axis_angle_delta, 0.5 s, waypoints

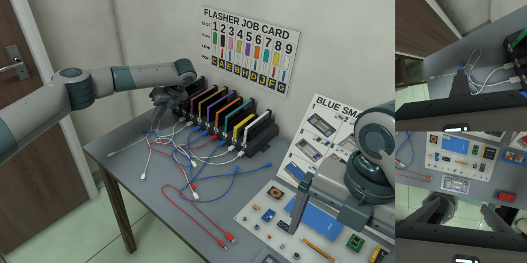R 490 -325 287, 0 0 -100, 0 -100 0, 128. L 727 389 80, -21 47 -86, 92 -20 -33, 0. Base. Camera 156 -312 756, 59 50 -64, 64 -77 -1

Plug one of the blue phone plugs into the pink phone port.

right position: 0.0 0.0 0.0; rotation: -0.13 0.98 -0.13 0.1
left position: -0.3 1.4 -1.1; rotation: 0.31 -0.46 0.83 11.2; gripper: 1.3
base: 0.0 0.0 0.0
